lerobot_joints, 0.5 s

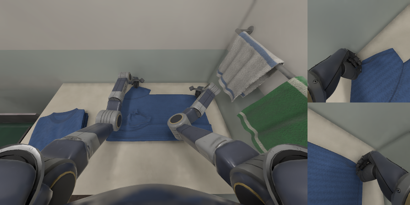R joints -19 49 72 67 -26 -55 -35, 616 -341 814, 0 0 -100, 97 -24 0, 0, tips 17 48 118, 21 60 123, 4 63 123, -13 65 122, -28 67 109. L joints -3 53 -2 32 6 -48 -8, 722 147 814, 0 0 -100, -99 17 0, 0, tips 17 -47 118, 21 -60 123, 4 -62 123, -12 -65 122, -28 -66 109. Torso joints 604. Base. Head 0 54. Camera 108 0 1454, 58 0 -82, 0 -100 0
{"right_j1.pos": -19.4, "right_j2.pos": 48.9, "right_j3.pos": 72.0, "right_j4.pos": 66.8, "right_j5.pos": -25.5, "right_j6.pos": -55.1, "right_j7.pos": -34.9, "right_grip.pos": 0, "right_thumb_x.pos": 16.5, "right_thumb_y.pos": 47.7, "right_thumb_z.pos": 117.7, "right_index_x.pos": 21.1, "right_index_y.pos": 59.9, "right_index_z.pos": 123.2, "right_middle_x.pos": 4.1, "right_middle_y.pos": 62.7, "right_middle_z.pos": 122.9, "right_ring_x.pos": -12.5, "right_ring_y.pos": 64.7, "right_ring_z.pos": 121.7, "right_little_x.pos": -27.9, "right_little_y.pos": 66.8, "right_little_z.pos": 109.4, "left_j1.pos": -2.6, "left_j2.pos": 53.3, "left_j3.pos": -1.6, "left_j4.pos": 31.8, "left_j5.pos": 6.4, "left_j6.pos": -48.0, "left_j7.pos": -8.4, "left_grip.pos": 0, "left_thumb_x.pos": 16.9, "left_thumb_y.pos": -46.7, "left_thumb_z.pos": 117.7, "left_index_x.pos": 21.1, "left_index_y.pos": -59.5, "left_index_z.pos": 123.1, "left_middle_x.pos": 3.9, "left_middle_y.pos": -62.2, "left_middle_z.pos": 123.0, "left_ring_x.pos": -12.4, "left_ring_y.pos": -64.5, "left_ring_z.pos": 121.7, "left_little_x.pos": -27.7, "left_little_y.pos": -66.3, "left_little_z.pos": 109.2, "t1.pos": 603.6, "forward.pos": 0.0, "left.pos": 0.0, "turn_left.pos": 0.0, "pan.pos": 0.0, "tilt.pos": 54.4}

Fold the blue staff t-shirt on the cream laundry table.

{"right_j1.pos": -20.0, "right_j2.pos": 48.4, "right_j3.pos": 72.2, "right_j4.pos": 67.7, "right_j5.pos": -25.0, "right_j6.pos": -55.4, "right_j7.pos": -35.0, "right_grip.pos": 0, "right_thumb_x.pos": 17.5, "right_thumb_y.pos": 52.5, "right_thumb_z.pos": 117.4, "right_index_x.pos": 20.1, "right_index_y.pos": 51.9, "right_index_z.pos": 121.2, "right_middle_x.pos": 4.1, "right_middle_y.pos": 57.4, "right_middle_z.pos": 123.1, "right_ring_x.pos": -12.5, "right_ring_y.pos": 58.0, "right_ring_z.pos": 121.7, "right_little_x.pos": -28.0, "right_little_y.pos": 60.0, "right_little_z.pos": 109.4, "left_j1.pos": -2.5, "left_j2.pos": 51.9, "left_j3.pos": -1.6, "left_j4.pos": 34.2, "left_j5.pos": 6.4, "left_j6.pos": -49.1, "left_j7.pos": -8.4, "left_grip.pos": 0, "left_thumb_x.pos": 16.6, "left_thumb_y.pos": -50.6, "left_thumb_z.pos": 117.7, "left_index_x.pos": 20.5, "left_index_y.pos": -51.4, "left_index_z.pos": 121.9, "left_middle_x.pos": 3.9, "left_middle_y.pos": -57.3, "left_middle_z.pos": 123.2, "left_ring_x.pos": -12.4, "left_ring_y.pos": -56.9, "left_ring_z.pos": 121.7, "left_little_x.pos": -27.7, "left_little_y.pos": -60.1, "left_little_z.pos": 109.2, "t1.pos": 603.5, "forward.pos": 0.0, "left.pos": 0.0, "turn_left.pos": 0.0, "pan.pos": 0.0, "tilt.pos": 54.4}
